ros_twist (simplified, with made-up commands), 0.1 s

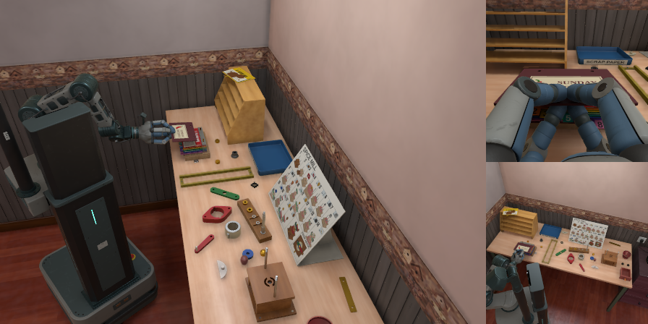R -82 -511 118, -50 -86 -12, -58 43 -69, 4, tips 0 -12 156, 12 0 157, 0 11 156, -11 0 156. Base. Camera -1489 356 1184, 57 -55 -61, -69 -73 1

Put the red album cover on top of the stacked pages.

twist: {linear: {x: 0.003, y: 0.000, z: -0.007}, angular: {x: 0.00, y: 0.00, z: 0.00}}
gripper: {position: 0.000}
thumb: {thumb_x: 0.000, thumb_y: 0.000, thumb_z: 0.000}
index: {index_x: 0.000, index_y: 0.000, index_z: 0.000}
middle: {middle_x: 0.000, middle_y: 0.000, middle_z: 0.000}
ring: {ring_x: 0.000, ring_y: 0.000, ring_z: 0.000}
cmd_vel: {linear: {x: 0.000, y: 0.000}, angular: {z: 0.00}}
